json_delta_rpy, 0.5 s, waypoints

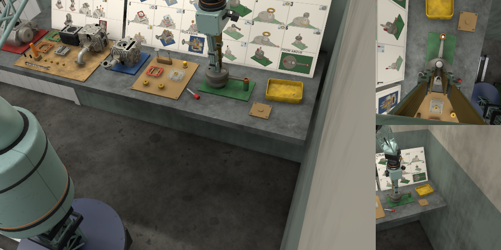R 649 -462 105, 1 -3 -100, -100 -1 0, 19. Camera -331 -835 906, 60 32 -73, 40 -91 -7

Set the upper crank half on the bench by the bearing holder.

{"arm": {"position": {"x": -0.4, "y": -4.7, "z": 29.3}, "rotation": {"roll": 1.8, "pitch": 0.3, "yaw": 0.0}, "grip": 0.00}}
